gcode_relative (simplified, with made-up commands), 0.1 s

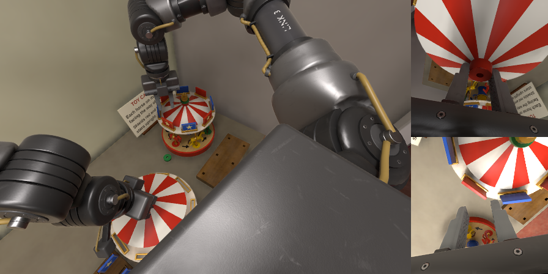R 551 -299 302, 0 0 -100, -48 -88 0, 32. L 325 -59 289, 15 -33 -93, 91 41 0, 28. Base. Camera 103 -53 762, 43 -43 -80, -71 -71 0

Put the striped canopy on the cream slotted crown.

T2 G91 G1 X-0.3 Y-0.4 Z-2.1 A0.0 B0.0 C0.0 S20.5
